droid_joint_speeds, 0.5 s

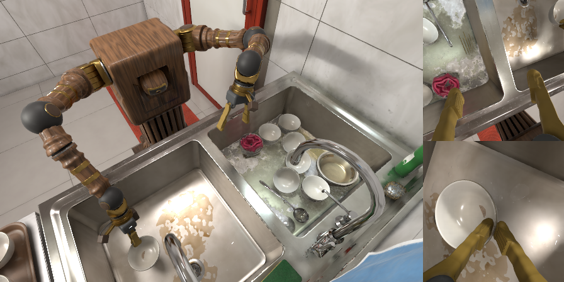R joints 119 28 15 84 103 21 122, 606 -377 99, 43 -9 -90, -88 -25 -40, 3. L joints 104 31 99 81 -75 -89 -128, 539 100 357, 11 -30 -95, -4 -95 29, 100. Torso joints 202. Camera 922 -236 946, -50 31 -81, 57 82 -3

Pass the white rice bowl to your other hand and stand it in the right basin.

[-0.16, -0.06, -0.05, -0.12, -0.01, -0.12, 0.07, 1.00, 0.00, 0.00, 0.00, 0.00, 0.00, 0.00, 0.00, 0.00, 0.000]
